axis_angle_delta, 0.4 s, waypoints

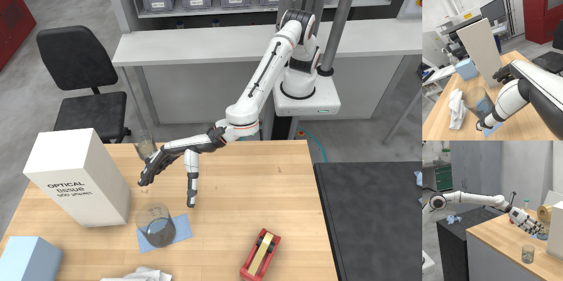R 769 -514 137, 73 -35 -58, -43 -90 0, 136, tips 21 -13 176, 30 145 178, 6 146 178, -18 147 173, -40 146 146. Camera 1149 -327 846, -61 -7 -79, -3 100 -7

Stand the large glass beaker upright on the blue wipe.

position: -3.6 1.7 5.1; rotation: 0.66 0.75 0.05 0.6; gripper: 13.6; thumb: 0.0 0.0 0.0; index: 0.0 0.1 0.0; middle: 0.0 0.0 -0.1; ring: 0.0 0.0 0.0; little: 0.0 -0.1 0.1
